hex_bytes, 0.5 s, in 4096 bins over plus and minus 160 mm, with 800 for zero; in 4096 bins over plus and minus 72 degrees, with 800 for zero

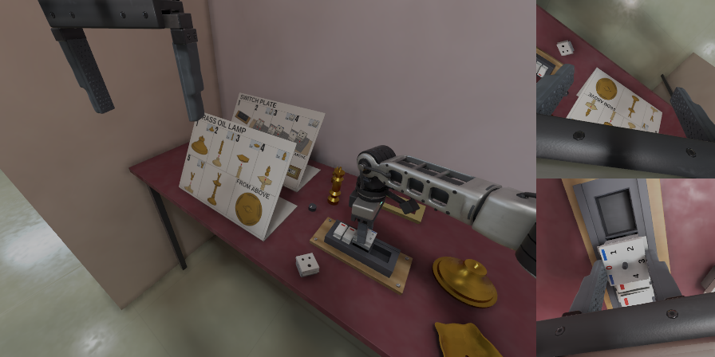R 255 460 387, 11 99 -9, -62 0 -79, 44. L -139 82 255, 0 100 0, -98 0 21, 110. Base. Head 12 36. Camera 542, 0 59 81, 100 0 0

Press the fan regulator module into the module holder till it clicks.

7E68008B580A7F7802B0D800800800800800800000800800800800800
